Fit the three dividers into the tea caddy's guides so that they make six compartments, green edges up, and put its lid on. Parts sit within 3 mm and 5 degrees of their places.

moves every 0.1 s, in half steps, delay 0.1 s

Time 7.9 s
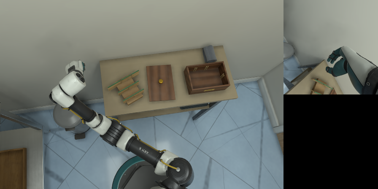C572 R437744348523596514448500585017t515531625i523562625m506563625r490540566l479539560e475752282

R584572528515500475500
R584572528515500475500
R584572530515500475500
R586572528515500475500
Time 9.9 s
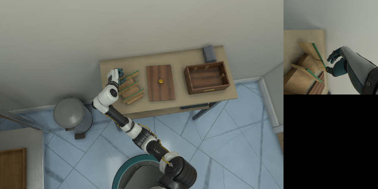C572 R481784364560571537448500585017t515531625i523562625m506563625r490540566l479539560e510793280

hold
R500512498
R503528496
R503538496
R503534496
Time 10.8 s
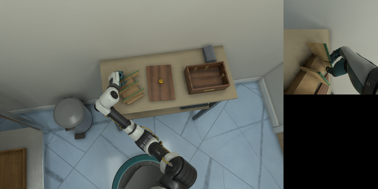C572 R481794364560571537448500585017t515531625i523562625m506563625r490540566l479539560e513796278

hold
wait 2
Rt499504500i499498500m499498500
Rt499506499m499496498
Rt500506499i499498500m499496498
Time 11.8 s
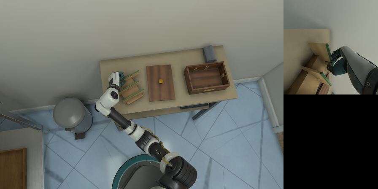C572 R481794363560571537448500585003t515539623i522559624m504557623r490540566l479539560e514797277

Rt501505500
Rt501505499i500497500
R500496498t501508497i499496498m500496498
Rt501509497
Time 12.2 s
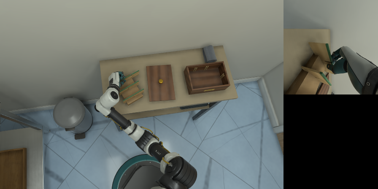C572 R481794363560571537448500585000t516541624i521557624m504556623r490540566l479539560e514797277

Rt501510497i499496499
Rt501510496
R500492498
R500486498
R500472498
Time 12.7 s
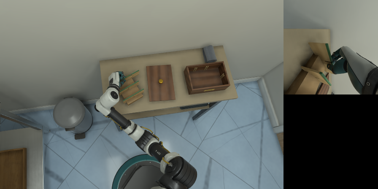C572 R481794364560571537448500585000t515542624i521557625m504556623r490540566l479539560e514797277

R498454498
R498434498
R501418496
R501420496
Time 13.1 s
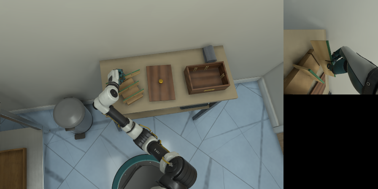C572 R481785364560571537448500585000t516542623i521557625m504556623r490540566l479539560e511794280

R501430496
R500452498
hold
hold
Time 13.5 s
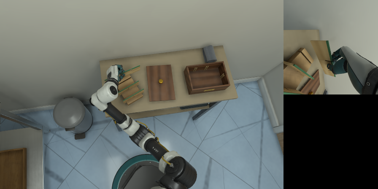C572 R481773364560571537448500585000t516542623i521557625m504556623r490540566l479539560e506789284

hold
R501496496
hold
B498498500
B495494500
B492490500
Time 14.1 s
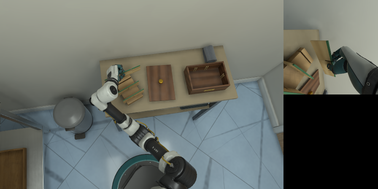C572 R481773364560571537448500585000t516542623i521557625m504556623r490540566l479539560e506789284

B488485500
B485481500
B481477500
B479474500
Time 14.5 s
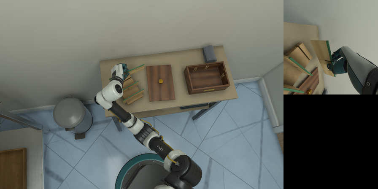C572 R489773365560571537448500585000t516542623i521557625m504556623r490540566l479539560e513789286

B475470500
B473467500
B471464499
B470462499
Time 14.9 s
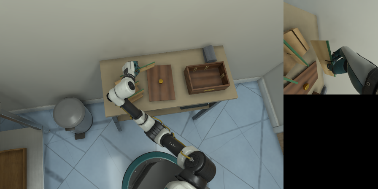C572 R503773369560571537448500585000t516542623i521557625m504556623r490540566l479539560e528789290

B467460500
B466459500
B466458500
B465457499
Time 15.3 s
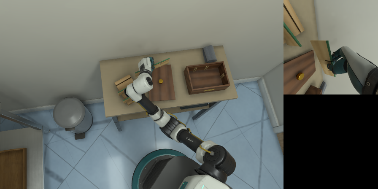C572 R524773375560571537448500585000t516542623i521557625m504556623r490540566l479539560e548789295

B465458499
B465457500
B466458500
B467459500
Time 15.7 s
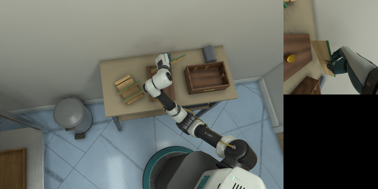C572 R546773381560571537448500585000t516542623i521557625m504556623r490540566l479539560e570789301

B468462499
B470464500
B472466500
B476469500
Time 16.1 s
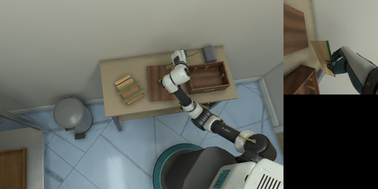C572 R566773386560571536448500585000t516542623i521557625m504556623r490540566l479539560e590789306

B478472499
B480476500
B483480500
B487484500
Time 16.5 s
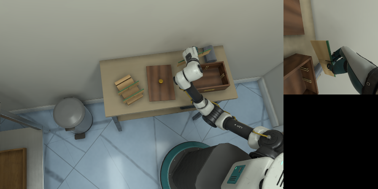C572 R581773390560571536448500585000t516542623i521557625m504556623r490540566l479539560e605789310

B491488500
B494492500
hold
hold
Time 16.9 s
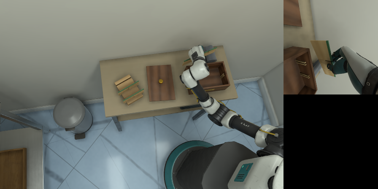C572 R587773392560571537448500585000t516542623i521557625m504556623r490540566l479539560e611789312

hold
R503484486
R507472477
R506466473
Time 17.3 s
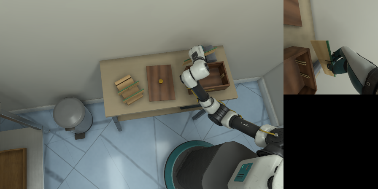C572 R587773391560571536448500585000t516542623i521557625m504556623r490540566l479539560e611789312

R503468474
R502480482
hold
hold
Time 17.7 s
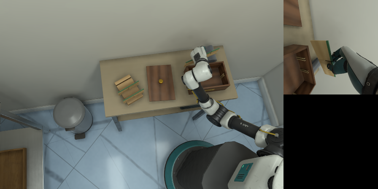C572 R588767387560571537448500585000t516542623i521557625m504556623r490540566l479539560e609788311

R500496498
hold
B502496500
B510488499
B518478497
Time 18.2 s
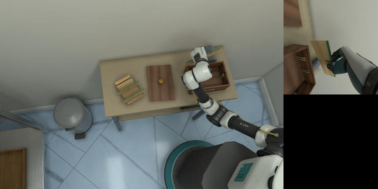C572 R588767387560571537448500585000t516542623i521557625m504556623r490540566l479539560e609788311

R500502508 B522474497
B518479498
hold
hold
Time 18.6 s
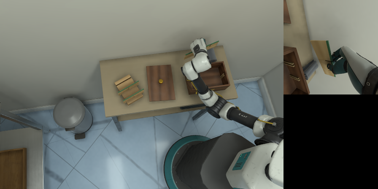C572 R589768401561571536448501586000t516542623i521557625m504556623r490540566l479539560e609788323

hold
hold
hold
hold
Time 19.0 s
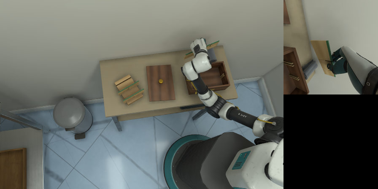C572 R588766398560571537448500586000t516542623i521557625m504556623r490540566l479539560e608788323

hold
hold
hold
hold
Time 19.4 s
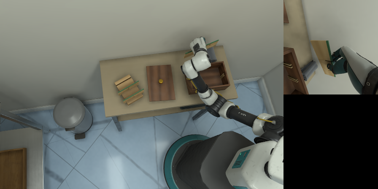C572 R589768400561571536449500586000t516542623i521557625m504556623r490540566l479539560e608788323

hold
R491502496502492498500
R479506492504484499500
R466510485507474497500
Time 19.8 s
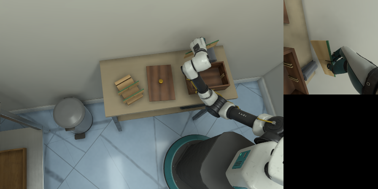C572 R588767400560571537447500585000t516542623i521557625m504556623r490540566l479539560e608788323

R459510479507466497500
R456512475505462497500
R459510471504460499500
R462510468502460498500
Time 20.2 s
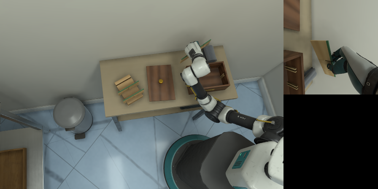C572 R580770397552568552430498572000t516542623i521557625m504556623r490540566l479539560e608792316

R462508466500460498500
R465506464500460498500
R465506464500460498500
R466504465501460496500
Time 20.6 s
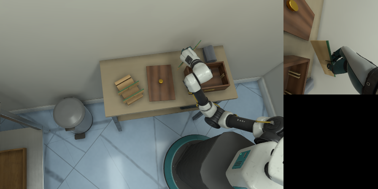C572 R572772391537567565414499550000t516542623i521557625m504556623r490540566l479539560e608796309

R468502469501460496500
R469502471503462496500
R469502473503462496500
R466504475503462495500
